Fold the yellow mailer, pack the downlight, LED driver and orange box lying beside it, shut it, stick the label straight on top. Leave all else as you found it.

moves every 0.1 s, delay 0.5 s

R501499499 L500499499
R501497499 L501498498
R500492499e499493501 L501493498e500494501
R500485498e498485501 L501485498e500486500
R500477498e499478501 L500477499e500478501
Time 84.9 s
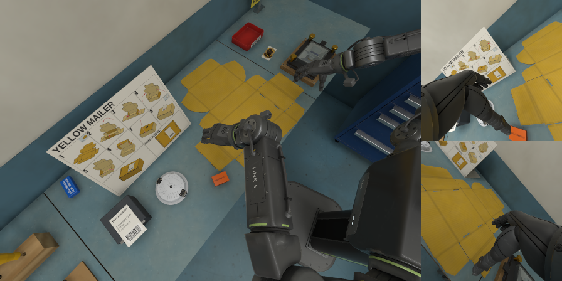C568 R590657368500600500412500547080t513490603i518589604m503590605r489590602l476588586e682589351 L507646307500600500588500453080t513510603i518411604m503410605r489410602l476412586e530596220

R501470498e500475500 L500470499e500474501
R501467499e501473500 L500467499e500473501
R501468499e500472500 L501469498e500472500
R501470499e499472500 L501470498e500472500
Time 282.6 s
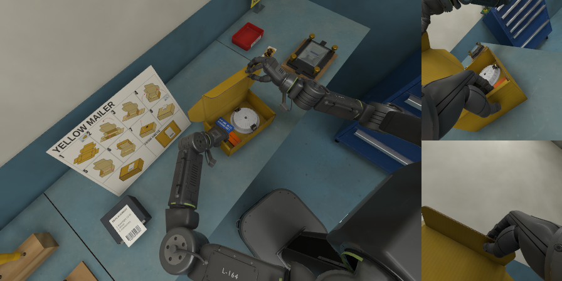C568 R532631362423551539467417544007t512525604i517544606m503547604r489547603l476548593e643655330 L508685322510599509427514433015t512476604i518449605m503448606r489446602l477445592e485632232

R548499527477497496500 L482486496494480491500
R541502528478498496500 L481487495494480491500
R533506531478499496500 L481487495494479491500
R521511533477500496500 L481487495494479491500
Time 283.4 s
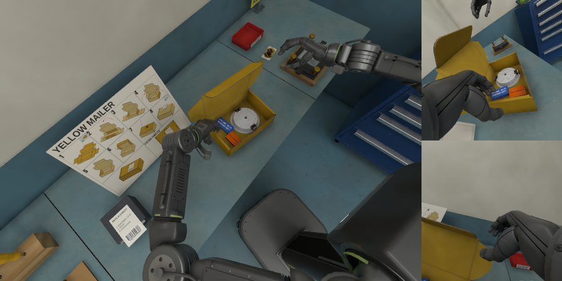C568 R561627371430571503453452574036t512515605i518563605m503563605r490564602l477566592e673626339 L499666320524597504458514410036t512485604i518437605m503436606r489436602l477434592e479622225

R487525530478503502500 L482487497495479491500e497490491
R484526524479503505500 L483487498496479490500e497490493
R483524519480503507500 L483487500497479489500
R487518511486502505500 L484488502499480489500
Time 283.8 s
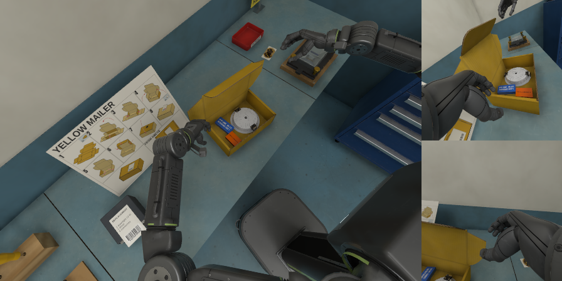C568 R564633383433573484453475584036t512515605i518563605m503563605r490564602l477566592e674620341 L493662319533594505483511402036t512485604i518437605m503436606r489436602l477434592e478619221

L485488504500480489500
R498502501498501501500 L486488505501480488500
L488488507502480488500
R501499499 L489488509503481488500
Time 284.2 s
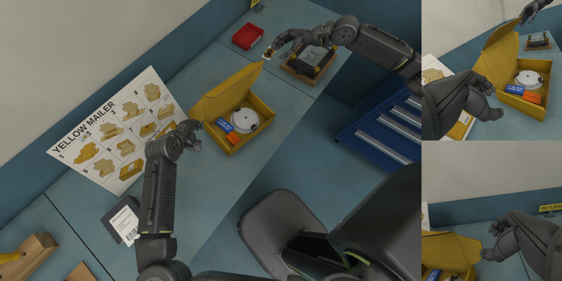C568 R560641393431565468455496589036t512515605i518563605m503563605r490564602l477566592e664625345 L487658318542590509508506400036t512485604i518437605m503436606r489436602l477434592e477616217

L489489511504481488500
L489489512505481488500
L490490513506481488500
L491490513506481488500
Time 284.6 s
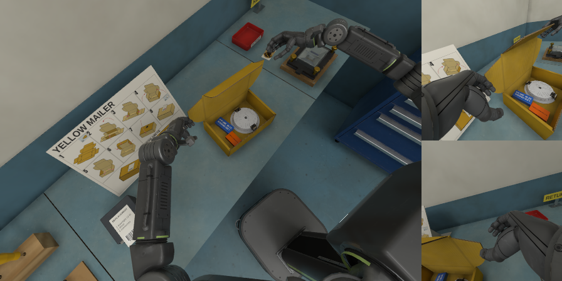C568 R557644395428559463457504590036t512515605i518563605m503563605r490564602l477566592e659628345 L482654320551584520531503405036t512485604i518437605m503436606r489436602l477434592e477614215

L492490513506481488500e499496504
L492489513506481488500
L492490513506482489500
L495492509505487492500
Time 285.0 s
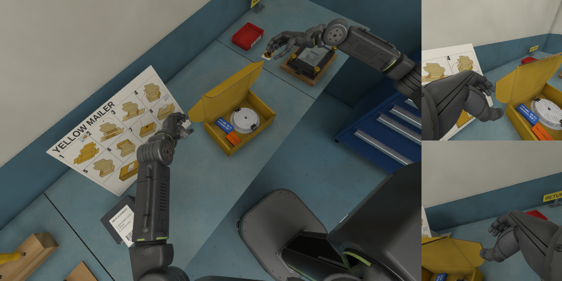C568 R557644395428559464457503590036t512515605i518563605m503563605r490564602l477566592e659628345 L478650325556575535552501415036t512485604i518437605m503436606r489436602l477434592e477614214

hold
hold
hold
hold
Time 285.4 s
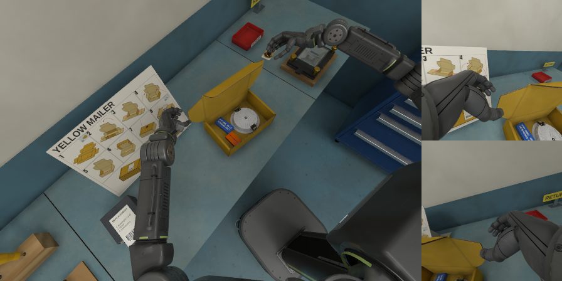C568 R557644395428559464457503590036t512515605i518563605m503563605r490564602l477566592e659628345 L475646330556564553569498428036t512485604i518437605m503436606r489436602l477434592e477613215

R493504494501499501500t500504500i500497500m500497500r500498500l500499500 L506505500501499501500t500497500i500503500m500503500r500502500l500502500
R486510490502498501500t500506500i500495500m500495500r500495500l500496500 L511510502502499502500t500494500i500505500m500506500r500504500l500504500
R480514487t500506500m500495500 L515515507r500504500l500504500
R479516487501499501500t500505500i500495500m500495500r500496500l500497500 L516516512t500495500i500505500m500505500r500504500l500504500
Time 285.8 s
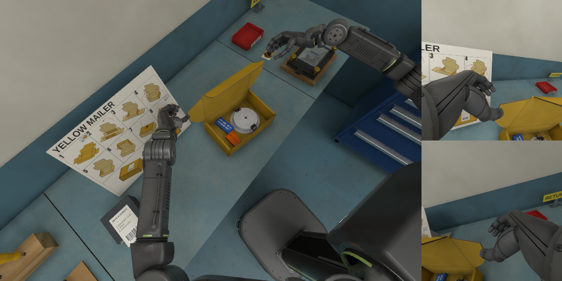C568 R557644395428559464457503590036t512515605i518563605m503563605r490564602l477566592e659628345 L474645332555559559575497434036t512485604i518437605m503436606r489436602l477434592e477613215

R481515489i500499500m500499500r500496500l500495500 L515515514t501498500i500501500m500501500r500505500l500505500
R484513491t501512497i499494499m500497499 L513513513t501489498i499506499m500504499
R488509493t500503499i500499500m500499500 L510510510t500499500i500501500m500501500
R491506494t501511497i500494499m500496499 L508507506t501490498i500506499m500504499
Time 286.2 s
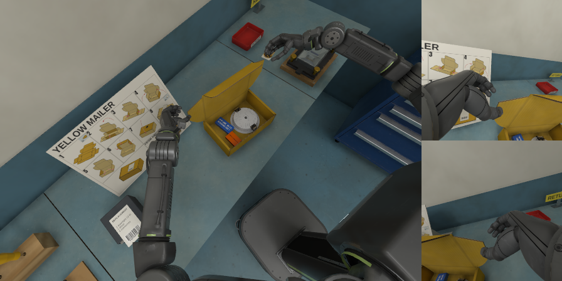C568 R554646393428559463456502590029t512519605i518560605m503560605r490561602l477564592e658629345 L476647333553559561576498435029t512482604i518440605m503440606r489438602l477437592e477614215

Rt500495501i500501500m500499500 L505504503t500503501i500499500m500499500
R498501497t500503500i500497500m500499500 Lm500499500
Rt499493502i500502501m500501501
hold
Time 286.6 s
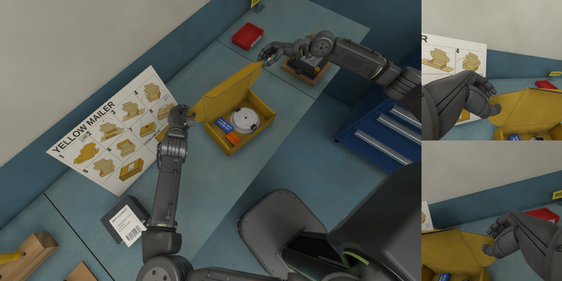C568 R548652390428559463455501589017t513527604i517555605m503557605r490557602l477559592e654633345 L480652337553559561576499435017t513475604i518445605m503444605r489444602l477442592e478618220

L501499499
Ri500501500
hold
hold
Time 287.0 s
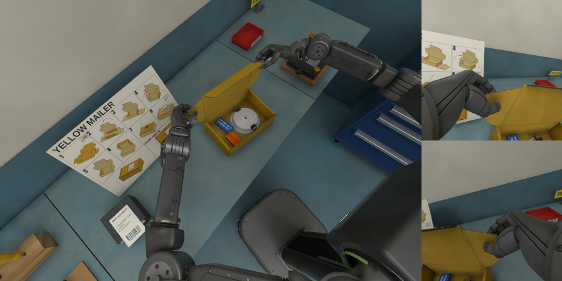C568 R546653389428559463455501589013t513528603i518554605m503555605r490557602l477558592e652634345 L482653339553559561576499435018t513475604i518445605m503444605r489444602l477442592e478620222

hold
Lt500501500
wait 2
Rt500506500i500495500m500494500r500496500l500495500 Lt500495500i500503500m500505500r500504500l500505500
hold
Ri500495500m500494500r500496500l500494500 Lt500495500i500503500m500505500r500504500l500505500
Rt500505500i500494500m500494500r500496500l500494500 Lt500495500i500504500m500505500r500504500l500506500
Rt500505500i500495500m500494500r500496500l500494500 Lt500495500m500505500r500504500l500505500
Rt500505500i500494500m500494500r500496500l500494500 Lt500495500i500504500m500505500r500504500l500506500
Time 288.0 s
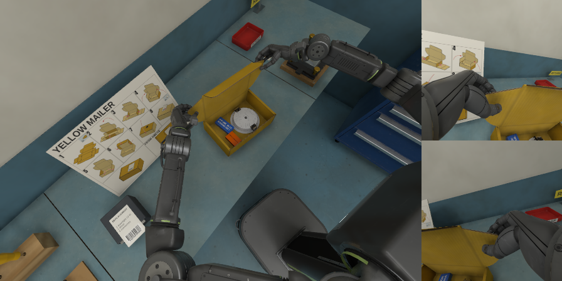C568 R546653389428559463455501589019t512523605i518555605m503556605r490557602l477558592e652634345 L482653339553559561576499435020t513477605i518444605m503444605r489444602l477442592e478620222

Rt500505500i500494500m500497500r500496500l500494499 Lt500495500i500504500m500505500r500504500l500505500
Rt501508497i500496498m500497498r500492500l500493499 Lt500501500i500504501m500505500r500504500l500504500
Rt503521490i499490495m501493496r500491500 Lt500501499i500504500m500500499r500499500
Rt505533480i498484491m501490494r501496498 Li500505500
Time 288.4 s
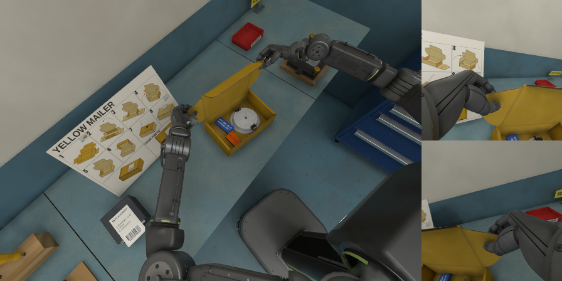C568 R546653389428559463455501589007t512529605i518550606m503549606r490552602l477552592e652634345 L482653339553559561576499435010t513471605i518448605m503450605r489449602l477449592e478620222

Rt506535478i498483491m501490494r501493497 Lt500489497i500504498m501503499r500501500l500503500
Rm501489494r501492496 Lt502476490i499510495m501508497r501502499l500503500
Rr501494497 Lt505465482i499516491m501512495r501504499
Ri498482490r502493497 Lt505465479i499519490m501513493r501505498
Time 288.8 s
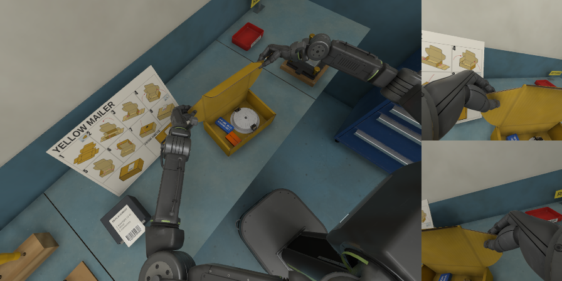C568 R546653389428559463455501589000t512532605i518544606m503545606r489547602l477544592e652634345 L482653339553559561576499435003t513469605i518452605m503455606r489453602l477455592e478620222

hold
Lm501514493
R501500498500504500500 L501500498499497500500
R502501497500509500500m497488493r500495497 L502502497499491500500
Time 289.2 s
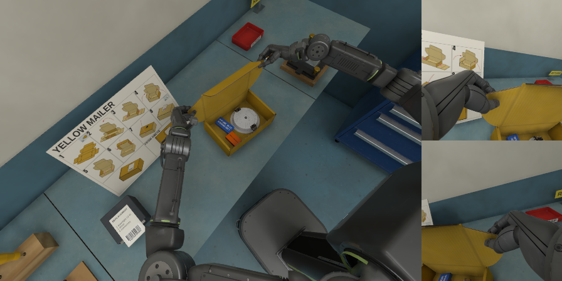C568 R546653389428559463455501589000t513534604i518544605m505544605r489545603l477541591e652634345 L482653339553559561576499435000t513467604i517456605m504455606r489453602l476458592e478620222

R503502495500515499500 L505503496500485500500
R504503492500518499500 L507503494500481500500
R504503490500520499500t505533480m501490495r501494497 L508503494500479500500
R503504489500521500500e501518488 L509503494500478500500m498514492
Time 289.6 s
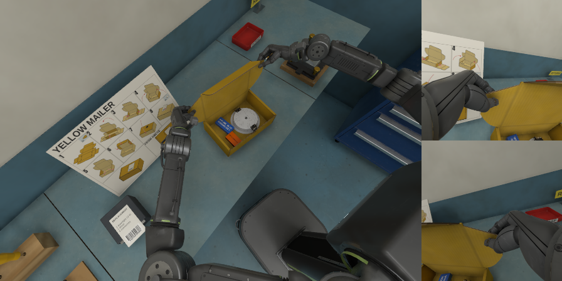C568 R546653389428559463455501589000t513534604i517544605m508544605r490545602l477541591e652634345 L482653339553559561576499435000t512465604i517455605m502455606r490454602l477459592e478620222

R503504488500521500500 L511503494500478500500
R502504486500520500500 L513503494500479500500
R502504485499518500500 L514503494500481499500
R501504485499516500500 L515503495500484499500e508514510
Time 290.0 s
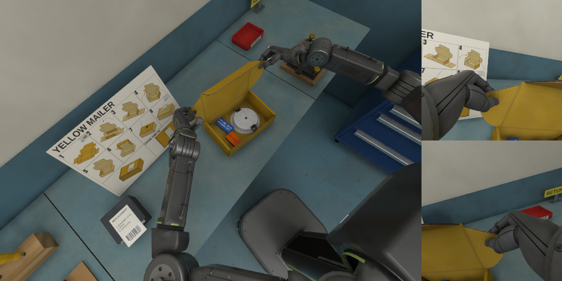C568 R546653388424559473468501595000t512534604i517544605m502544605r489545602l477541591e654635343 L483654338544559567584499445000t514465604i517456605m506455606r490454602l477459592e480625220

R500504485499513500500 L516503496500487499500
R498503485499510500500 L516503498500490499500t505467480i499518490m500515491
R497503486499507500500 L515503499500492499500
R496503487499505499500 L514502500
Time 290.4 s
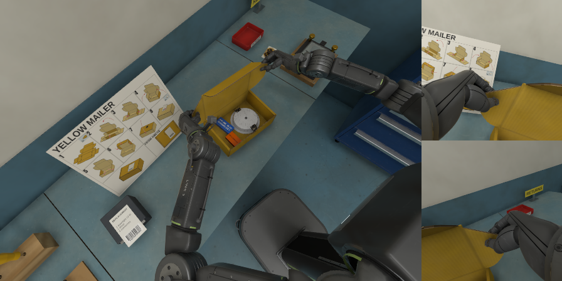C568 R548653385420559492490500600000t512535604i517543605m501545605r489546602l477541591e655641339 L485653336527560576594500467000t513465604i517456605m504455606r490452602l477459592e483633221

R496503489499503499500 L512502501499497500500
Lr500501500
hold
R498503498499500500500t504533480r500498499 L503502501500500499500m501513493r500501500
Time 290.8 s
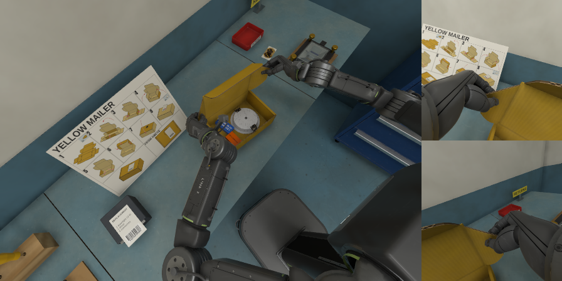C568 R549653381419559505506500600000t512535604i517544605m502544605r489545602l477541591e653647336 L489653334514559579599500483000t513465604i517456605m504455606r490454602l477459592e486637223

R498503498
hold
Rt503526486i500485493m502493496 Lt502474486i498514493m502510495r500501499
R499503496500497499500t501509497i500495498m501498499r500499500 L503502499499504500500t501491496i499505498m501503498r500501500
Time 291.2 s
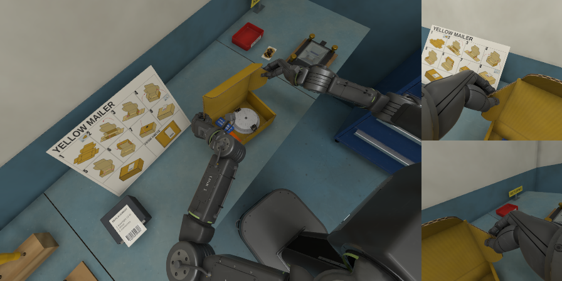C568 R548653378420559509511500599000t513535604i517545605m502543605r490542601l477541591e651649334 L492653334509559580599500488000t514465604i518455605m504456605r490456601l477459592e487639225

R501503494500493497500t500499500i501500500m500501500r500501500l500501500 L505502497498507500500t500501500i500499500m499500500r500499500l500499500
R501503490500489495500t500499500i501501500m499501500r500502500l500502500 L510501497496511501500t499501500i500499500m497499500r500498500l500498500
R500502486499487493500t500498500i500502500m499502500r500503500l500503500 L514501497493513501500t499501500i500498500m499498500r500497500l500497500
R498501482499485492500t500498500i500502500m499502500r500503500l500503500 L518501497492515502500t500502500i500498500m500498500r500496500l500497500
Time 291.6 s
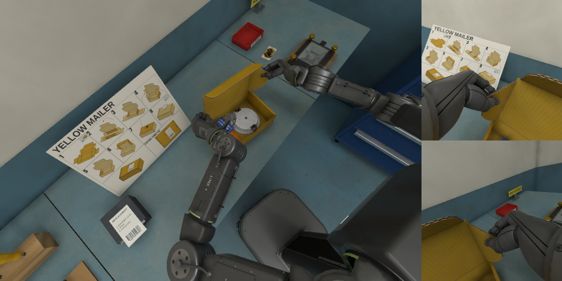C568 R548653378420559509512500599000t513535604i517545605m502543605r490542601l477541591e651649334 L493653334509559580599500489000t514465604i518455605m502456605r490457601l477459592e487639226

R498501479500485491500t500494500i500504500m500507500r500506500l499507500 L520501497491515502500t500506500i500496500m500493500r500494501l500493500
R496502479500487492500t500489500i501510499m500511500r500510501l499514500 L522501498492513502500t499513499i500490499m500487499r500490501l500485500
R494502480500490493500t499482499i501515498m500513500r500513501l500519501e497492507 L521502501493510502500t498519499i499485498m500484500r500486501l500481500
R492503484500494495500t499477498i502519497m501516500r500516501l501517501 L519503504t498523498i499481497m501483500r500483501l499483500
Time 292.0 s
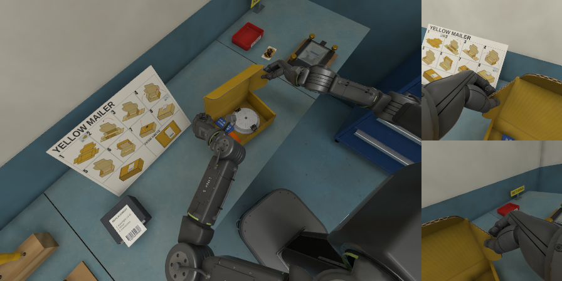C568 R549653376421561505506500600001t513533604i517547605m502545605r489543601l477542591e653648335 L494654333514561578599500483001t514467604i519453605m503455605r490456601l477458592e487638224

R491503487t500484500i502519497m502515500r500517501l500514500 L515503505t499515500i498481497m501487500l499485500
R493503490t500493500i502513498l501508500 L511503504499502500500t500506500i499487498r500489500l501490500e502500509
R496503494t500500501r500507500l500506500 L506502502t500500501i499495500l501494499
R502502501i501501501l500504500 L498501498i500500501
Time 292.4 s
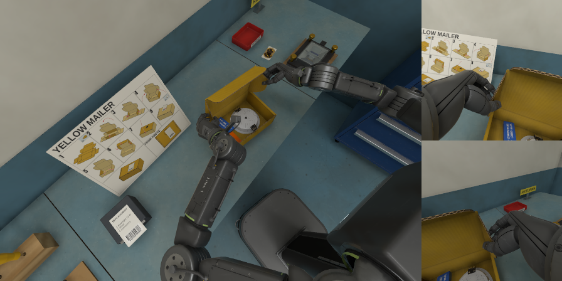C568 R548654370427568493491500600014t513527604i516556606m501551605r489549601l476549591e655644337 L500654332523568569595500468015t514473604i519443606m503448605r490450601l477450592e485635224

R508501508i501497502 L489500494i500503502m500500501
R511500515i500494502 L482500492i501505502m500501501l500499500
R512499518500498500500i500493502m501500501 L478499492500501500500i501506502
R512495519500492499500i499493502 L478495493499507501500i501507501
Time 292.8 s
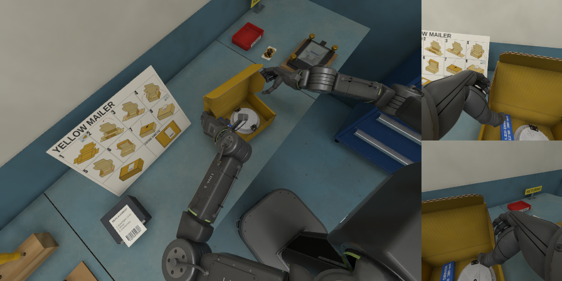C568 R546655366430571490486500599055t513506604i518580602m503569605r489569602l477569592e653644338 L505655333526571566593500464056t513493604i517420602m503430605r490433602l476430592e485635227

R513491518501486497500i499494501 L478491492498514502500m500501500
R513489518502482497500m500499500 L479488492497519502500i500504500
R512488518502480497500 L480489493497521502500i500503500
R509491518501479498500i500498500 L480491495498521501500
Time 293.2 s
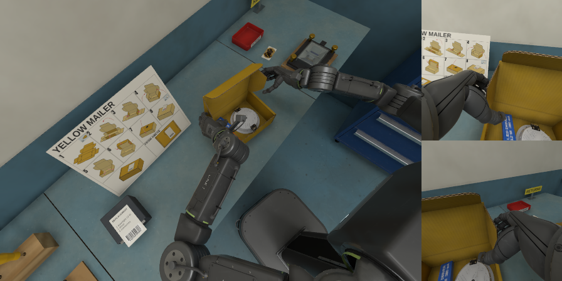C568 R548655368430571490486500599054t512508604i519580604m503571605r489571602l477573592e655643338 L502656332526571565593499463055t513492604i516420604m503428605r490429602l477428591e484634224

R507493519501479499500i500499500 L481494497499521501500e492477493
R505496519500479500500 L481496499500521500500e493478498
R503497518500479500500 L481498501500521500500
R500498517500479500500 L482498504500521500500
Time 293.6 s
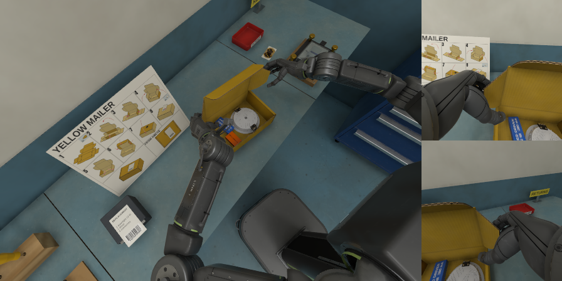C568 R552654374434573481473500596051t512508605i518572605m504571606r489571602l477573592e659636341 L495654329533573560588500452051t513492604i517427605m503429606r490429602l477427592e481628218

R497499517501478500500 L483499507501521500500
R492499516501478500500 L485499511501521500500
R488499515501478500500 L488499515501521500500
R484499513500479500500 L490499519500522501500
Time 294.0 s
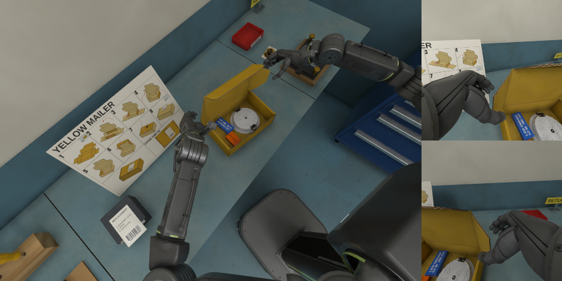C568 R554652380442574467451500587050t512508605i518571605m504570606r489571602l477573592e660630344 L489652328546575548573499432050t513492604i517429605m503430606r490429602l477427592e478620215

R481499511500479500500 L494499522500522501500
R474498506501479499500 L501497527500522501500
R469497501502480498500 L507496530499520502500
R475496498502486498500 L509496523499514502500
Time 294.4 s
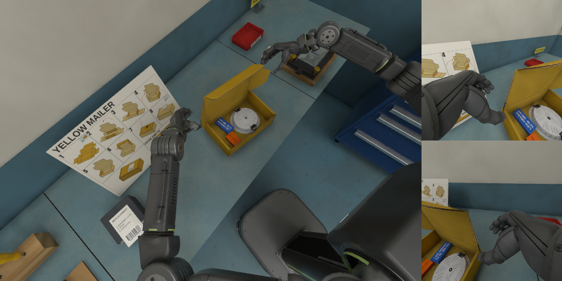C568 R554651386452575453431501572050t512508605i518571605m504570606r489571602l477573592e652629347 L483652330556574536554499416050t513492604i517429605m503430606r490429602l477427592e478618219

R486497497 L506497512
hold
hold
R501499498501500500500
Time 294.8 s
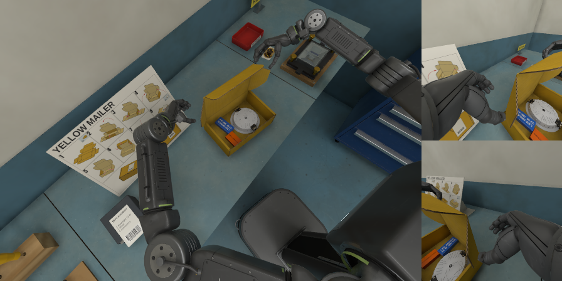C568 R548651390465574443415501553050t512508605i518571605m504570606r489571602l477573592e634627350 L480652337563575520532499405050t513492604i517429605m503430606r490429602l477427592e481620234

hold
hold
R503499491501500501500 L507500496501501501500
R504499483502500502500 L514499493502501502500
